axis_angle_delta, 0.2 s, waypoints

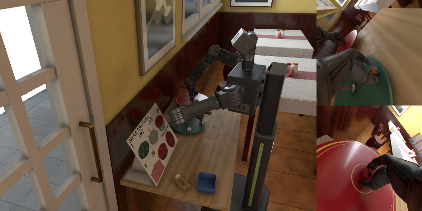R 507 -312 56, 0 0 -100, 3 -100 0, 31, tips 13 18 105, 20 61 105, 5 61 105, -9 36 47, -18 35 43. L 314 -14 46, 0 0 -100, -22 98 0, 24, tips 13 -14 104, 13 -65 105, 5 -36 63, -8 -34 55, -17 -33 50. Base. Camera -182 1426 994, 44 -76 -47, -87 -49 -3

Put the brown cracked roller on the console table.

right position: 0.0 0.0 0.1; rotation: -0.99 -0.16 -0.02 0.1; gripper: 1.6; thumb: 0.1 2.2 -0.6; index: -0.2 -1.1 -0.3; middle: -0.1 -1.2 -0.4; ring: 0.0 0.0 0.0; little: 0.0 0.0 0.0
left position: 0.0 0.0 -0.7; rotation: -0.28 0.49 0.83 0.2; gripper: 1.7; thumb: 0.0 -0.6 0.0; index: 0.0 0.4 0.0; middle: 0.0 0.0 0.1; ring: 0.0 0.0 0.0; little: 0.0 0.0 0.0
base: 0.0 0.0 0.0
